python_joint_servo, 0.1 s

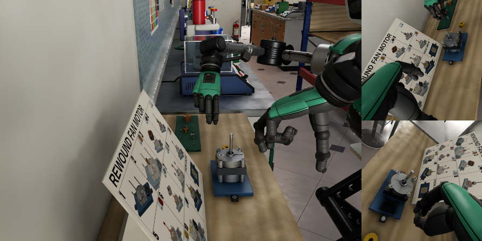R joints 98 50 -77 98 111 -70 -33, 507 -99 1003, 1 1 -100, 17 99 1, 3, tips 15 37 124, 24 54 125, 6 56 125, -10 43 56, -22 42 51. L joints 122 90 -82 122 113 -78 -9, 401 283 1095, 1 -1 -100, -71 71 -1, 86, tips 15 4 124, 24 -97 125, 6 -97 125, -10 -40 66, -22 -39 59. Torso joints 211. Base. Camera 573 762 1363, 3 -92 -39, -100 -2 -3
right.servo_j([1.718, 0.874, -1.349, 1.718, 1.932, -1.215, -0.584])
right.gripper.move(0.003)
right.move_thumb(0.015, 0.037, 0.124)
right.move_index(0.024, 0.054, 0.125)
right.move_middle(0.006, 0.056, 0.125)
right.move_ring(-0.010, 0.043, 0.056)
right.move_little(-0.022, 0.042, 0.051)
left.servo_j([2.132, 1.578, -1.438, 2.124, 1.973, -1.368, -0.163])
left.gripper.move(0.086)
left.move_thumb(0.015, 0.004, 0.124)
left.move_index(0.024, -0.097, 0.125)
left.move_middle(0.006, -0.097, 0.125)
left.move_ring(-0.010, -0.040, 0.066)
left.move_little(-0.022, -0.039, 0.059)
torso.move(0.211)
base.move(0.000, 0.000, 0.000)

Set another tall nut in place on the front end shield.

right.servo_j([1.759, 0.791, -1.336, 1.734, 1.974, -1.245, -0.578])
right.gripper.move(0.000)
right.move_thumb(0.016, 0.046, 0.121)
right.move_index(0.022, 0.048, 0.123)
right.move_middle(0.006, 0.052, 0.123)
right.move_ring(-0.010, 0.043, 0.055)
right.move_little(-0.021, 0.042, 0.051)
left.servo_j([2.131, 1.580, -1.438, 2.125, 1.973, -1.367, -0.164])
left.gripper.move(0.087)
left.move_thumb(0.015, 0.005, 0.124)
left.move_middle(0.006, -0.098, 0.125)
left.move_little(-0.021, -0.039, 0.059)
